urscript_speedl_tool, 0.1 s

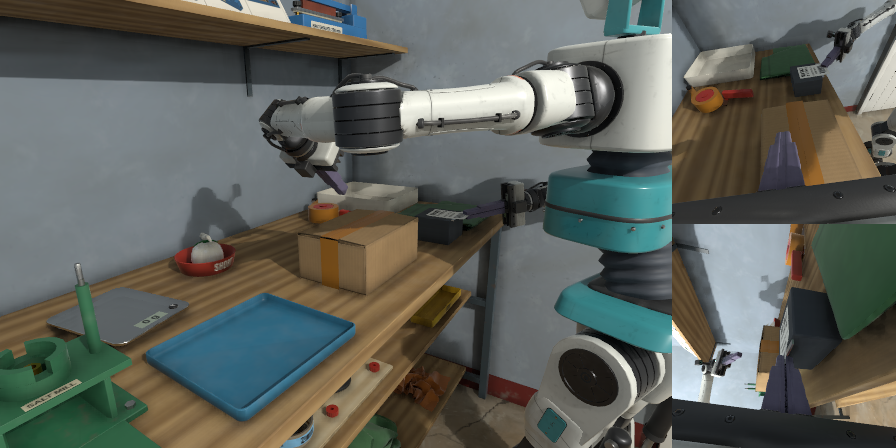R 380 321 1169, -97 15 -17, 14 99 2, 1. L 7 192 966, 44 64 63, 82 0 -57, 0. Base. Camera 400, -1 28 96, 100 3 0

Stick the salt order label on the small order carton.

speedl(in_tool([0.000, 0.000, 0.000, 0.00, 0.00, 0.00]), a=5) # right
rq_move(255) # right
speedl(in_tool([0.000, 0.000, 0.000, 0.00, 0.00, 0.00]), a=5) # left
rq_move(255) # left
set_base([0.000, 0.000, 0.00])
